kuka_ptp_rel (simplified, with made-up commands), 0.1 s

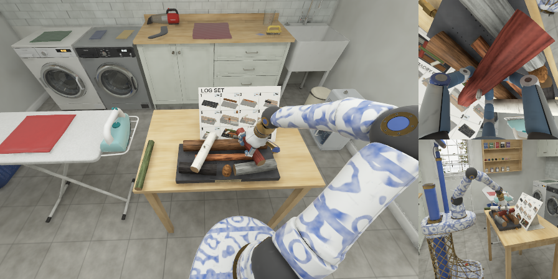R joints 61 40 63 118 -48 34 -80, 521 -48 137, 28 12 -95, -35 94 2, 41, tips 0 -35 147, 19 14 144, -22 15 145. Torso joints 568. Base. Head -2 49. Camera 18 148 770, 66 -3 -75, -4 -100 0

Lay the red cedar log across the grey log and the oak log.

PTP_REL {A1 -0.49, A2 0.07, A3 -0.43, A4 0.03, A5 -0.40, A6 -0.17, A7 0.16}
GRIP(25.7)
